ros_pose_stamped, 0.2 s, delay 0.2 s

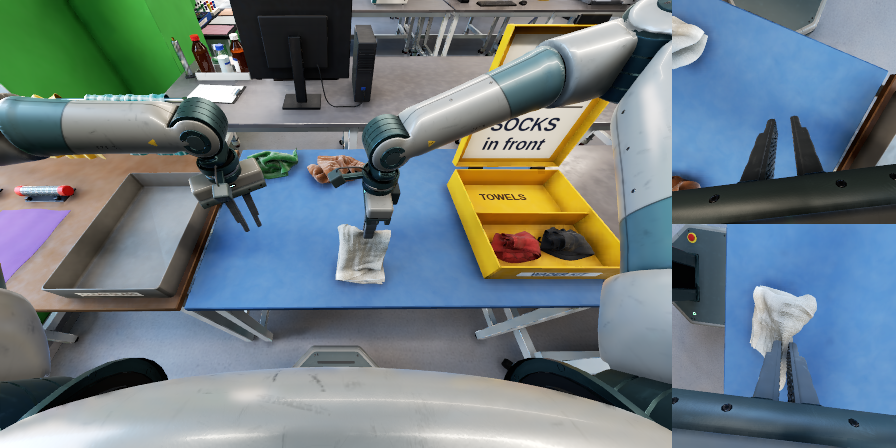R 448 -82 170, 0 0 -100, 100 -1 0, 9. L 458 214 192, 0 0 -100, -49 87 0, 20. Base. Head 0 54. Camera 129 1 651, 58 0 -81, 0 -100 0
right_pose: {position: {x: 0.4479, y: -0.0822, z: 0.1702}, orientation: {x: -0.710, y: -0.704, z: 0.001, w: 0.001}}
right_gripper: {position: 0.0090}
left_pose: {position: {x: 0.4577, y: 0.2143, z: 0.1917}, orientation: {x: -0.255, y: 0.967, z: 0.000, w: 0.001}}
left_gripper: {position: 0.0199}
base: {forward: 0.0000, left: 0.0000, turn_left: 0.000}
head: {pan: 0.000, tilt: 0.949}

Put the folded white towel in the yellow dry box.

right_pose: {position: {x: 0.4472, y: -0.0880, z: 0.2198}, orientation: {x: -0.710, y: -0.704, z: 0.002, w: 0.001}}
right_gripper: {position: 0.0057}
left_pose: {position: {x: 0.4577, y: 0.2144, z: 0.1914}, orientation: {x: -0.255, y: 0.967, z: 0.000, w: 0.001}}
base: {forward: 0.0001, left: -0.0002, turn_left: 0.000}
